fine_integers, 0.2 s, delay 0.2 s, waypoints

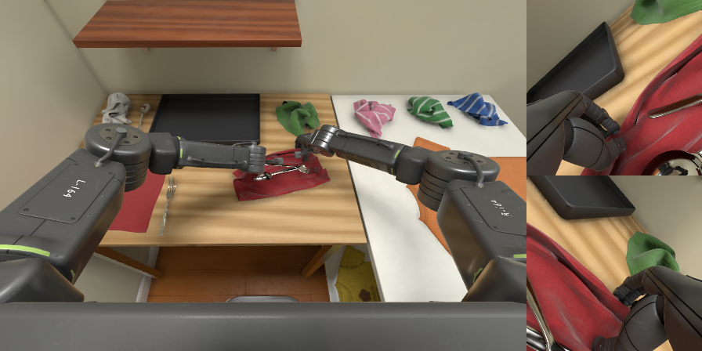R 625 -138 862, 1 0 -100, 97 26 1, 38, tips 13 15 104, 18 66 105, 3 66 105, -11 65 102, -23 66 91. L 570 40 863, 1 0 -100, -97 -26 -1, 0, tips 14 -39 101, 17 -50 106, 3 -44 103, -10 -42 102, -23 -43 92. Base. Head 0 57. Camera 124 -1 1503, 54 0 -84, 0 -100 0
62528,-13810,86186,19135,24873,111,3826,1277,1529,10379,1790,6625,10532,343,6605,10485,-1070,6531,10227,-2307,6645,9149,56964,3967,86310,-24862,19100,-138,0,1410,-3946,10128,1721,-5021,10600,257,-4410,10304,-1048,-4175,10217,-2318,-4341,9202,0,0,0,-7,9986

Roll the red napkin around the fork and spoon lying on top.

62526,-13801,86006,19290,24830,139,1128,1266,1766,10423,1814,6021,10523,345,6016,10504,-1071,6135,10222,-2305,6330,9148,56938,3990,86307,-24817,19293,-113,0,1689,-6380,8623,1648,-2718,9505,349,-3846,10016,-1048,-4220,10215,-2265,-4482,9198,-11,1,4,-13,9983
